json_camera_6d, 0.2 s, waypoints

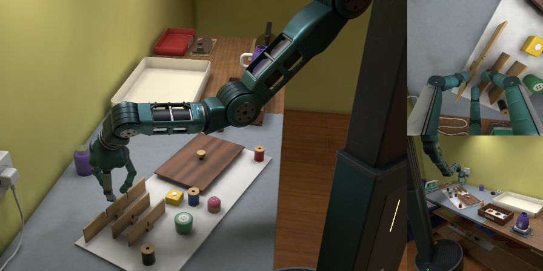R -228 142 1139, 1 85 53, 85 27 -45, 27, tips 0 -22 152, 19 11 152, -19 11 152. Base. Camera 1616, -1 -85 -53
{"arm": {"position": [-0.228, 0.142, 1.139], "rotation": [0.526, -0.455, 0.719, 0.851, 0.273, -0.449], "gripper": 0.027, "thumb": [0.000, -0.022, 0.152], "index": [0.019, 0.011, 0.152], "middle": [-0.019, 0.011, 0.152]}, "base": [0.000, 0.000, 0.000]}

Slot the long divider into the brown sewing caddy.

{"arm": {"position": [-0.227, 0.157, 1.152], "rotation": [0.526, -0.455, 0.718, 0.850, 0.273, -0.450], "gripper": 0.028, "thumb": [0.000, -0.022, 0.152], "index": [0.019, 0.011, 0.152], "middle": [-0.019, 0.011, 0.152]}, "base": [0.000, 0.000, 0.000]}
